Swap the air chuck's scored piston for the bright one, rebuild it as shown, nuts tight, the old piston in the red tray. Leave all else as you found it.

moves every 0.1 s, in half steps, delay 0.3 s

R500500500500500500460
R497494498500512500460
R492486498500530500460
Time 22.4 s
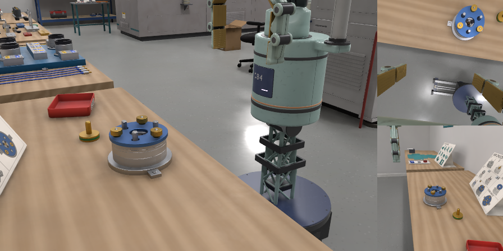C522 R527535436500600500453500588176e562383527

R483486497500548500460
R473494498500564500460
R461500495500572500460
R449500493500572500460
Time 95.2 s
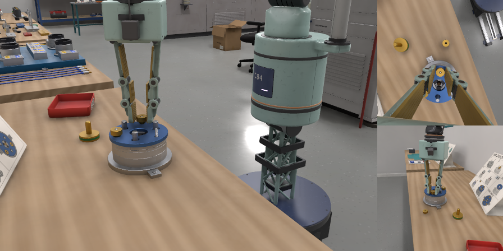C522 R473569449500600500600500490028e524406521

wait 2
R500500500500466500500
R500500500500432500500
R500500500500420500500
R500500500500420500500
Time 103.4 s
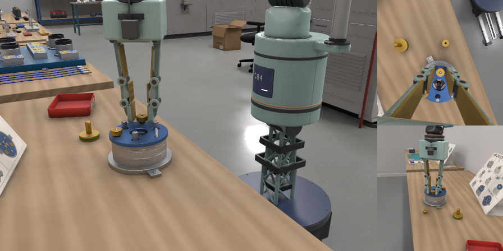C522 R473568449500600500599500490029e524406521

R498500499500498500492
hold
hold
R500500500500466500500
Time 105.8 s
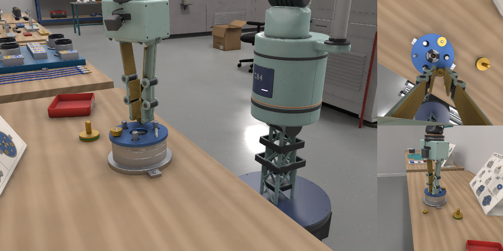C522 R473568449500600500416500555023e525406521

R500496500500420500500
R500496500500420500500
R500496500500420500500
R500496500500420500500
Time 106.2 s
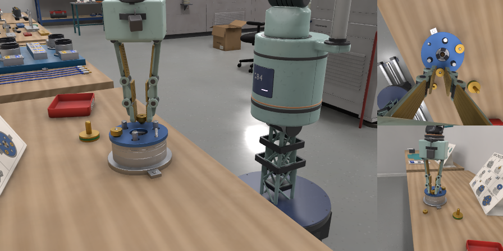C522 R473568449500600500400500496023e525406521

R500496500500420500500
R498496499500420500500
R498496499500420500500
R498496499500420500500
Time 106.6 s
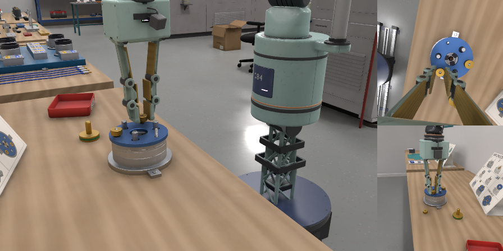C522 R473568449500600500421500438023e525406521

R500496500500422500500
R500496500500420500500
R500500500500420500500
R500500500500420500500
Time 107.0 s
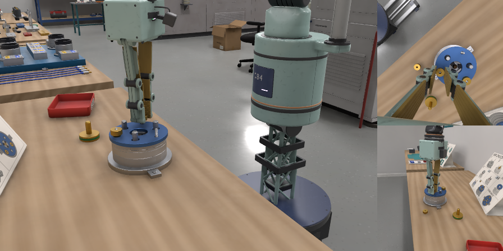C522 R473568449500600500472500404023e525406521

R500500500500432500500
R500500500500462500500
hold
hold
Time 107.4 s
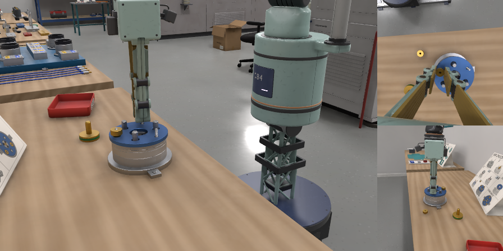C522 R473567449500600500532500405023e525406521

R500488500500520500500
R500474500500540500500
R499462502500558500500
R498462503500570500500
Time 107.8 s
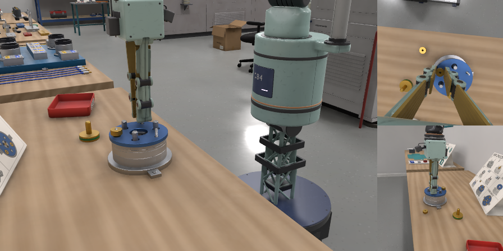C522 R473567449500600500539500408023e525406521

R498476511501574498500
R498492520501574498500
R492500533500574500500
R489500545500572500500
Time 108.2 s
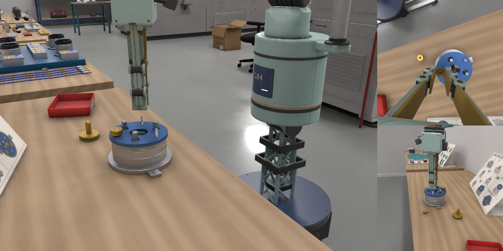C522 R472560449500600500493500400023e526402524

R487508557500572500500
R487520565501574498500
R487544569503574499500
R485568568503574499500
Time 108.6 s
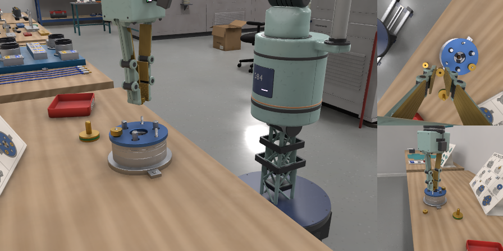C522 R471560457500600499440499420023e526399528

R485582563502574501500
R486578562502574501500
R490564552502574501500
R493548540502574501500
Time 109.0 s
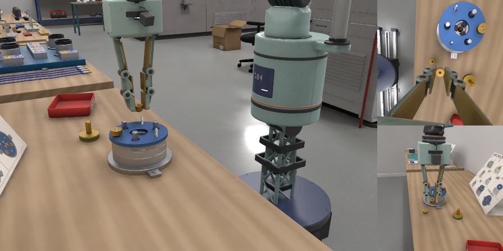C522 R468571472501600500406500465023e520399532

R496530526502576501500
R498518515502578501500
R498510508502562501500
R499502502500530500500
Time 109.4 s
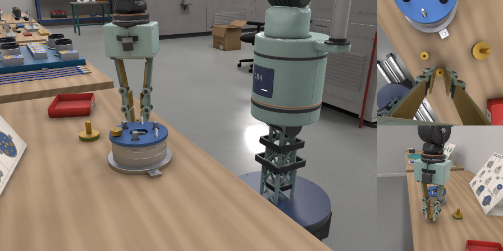C522 R466584482501600500401501515023e513404533

hold
hold
R500502500500500500512
hold
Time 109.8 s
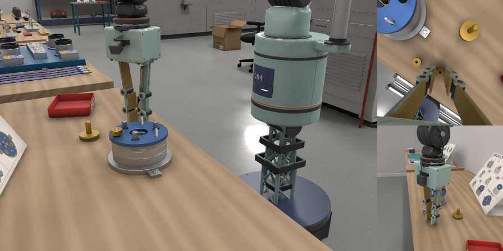C522 R465586484500600500417500555023e512405533

hold
hold
hold
hold
R500488500500520500500
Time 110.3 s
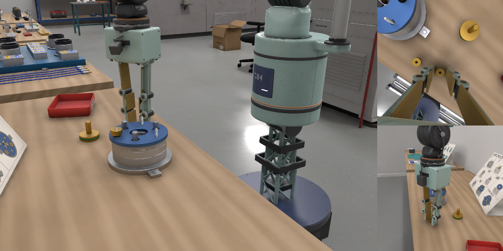C522 R465586484500600500417500555035e512405533

R500472500500542500500
R498446499500558500500
R499428495500568500500
R499414483500574500500
R499414467501574498500
